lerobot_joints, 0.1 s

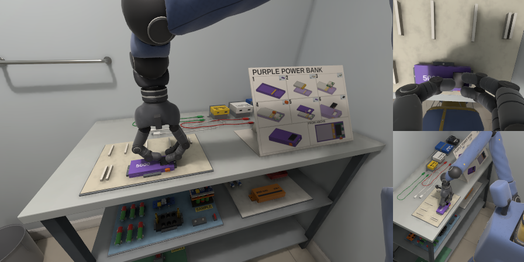R joints 147 23 -112 128 -59 42 -74, 504 -15 35, 0 -1 -100, 0 -100 1, 10, tips 0 -17 158, 15 15 160, -15 15 159. Torso joints 289. Base. Head -14 28. Camera 142 -25 313, 86 -21 -47, -24 -97 0
{"j1.pos": 147.2, "j2.pos": 23.2, "j3.pos": -112.4, "j4.pos": 127.8, "j5.pos": -58.7, "j6.pos": 42.3, "j7.pos": -74.1, "grip.pos": 6, "thumb_x.pos": 0.0, "thumb_y.pos": -17.4, "thumb_z.pos": 158.0, "index_x.pos": 15.2, "index_y.pos": 14.7, "index_z.pos": 159.7, "middle_x.pos": -15.2, "middle_y.pos": 14.9, "middle_z.pos": 159.4, "t1.pos": 289.4, "forward.pos": 0.0, "left.pos": 0.0, "turn_left.pos": 0.0, "pan.pos": -14.0, "tilt.pos": 27.9}

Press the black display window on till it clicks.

{"j1.pos": 146.7, "j2.pos": 23.1, "j3.pos": -112.4, "j4.pos": 128.0, "j5.pos": -58.6, "j6.pos": 41.7, "j7.pos": -73.9, "grip.pos": 4, "thumb_x.pos": 0.0, "thumb_y.pos": -15.4, "thumb_z.pos": 158.0, "index_x.pos": 15.2, "index_y.pos": 12.7, "index_z.pos": 159.7, "middle_x.pos": -15.2, "middle_y.pos": 13.7, "middle_z.pos": 159.1, "t1.pos": 289.4, "forward.pos": 0.0, "left.pos": 0.1, "turn_left.pos": 0.0, "pan.pos": -14.0, "tilt.pos": 27.9}
